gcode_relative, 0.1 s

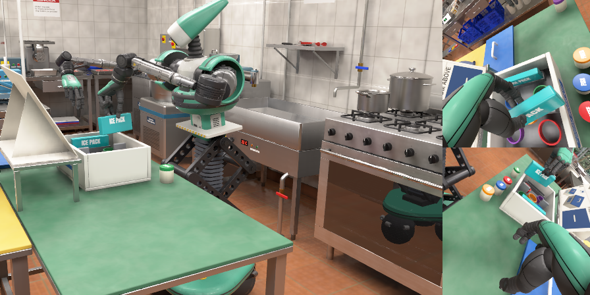R 471 -329 202, -1 1 -100, -2 100 1, 73, tips 15 2 124, 24 91 125, 6 91 126, -10 40 66, -22 39 60. L 458 104 227, -2 13 -99, -39 91 13, 17, tips 15 -30 124, 23 -61 125, 7 -62 124, -10 -43 56, -22 -42 51. Base. Camera 1091 1772 548, -54 -81 -24, -83 55 3

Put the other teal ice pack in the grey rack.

T1 G91 G1 X0.0 Y0.0 Z0.0 A0.0 B0.0 C0.0 S73.4
T2 G91 G1 X10.2 Y20.0 Z-6.3 A0.4 B-0.3 C-4.0 S2.3
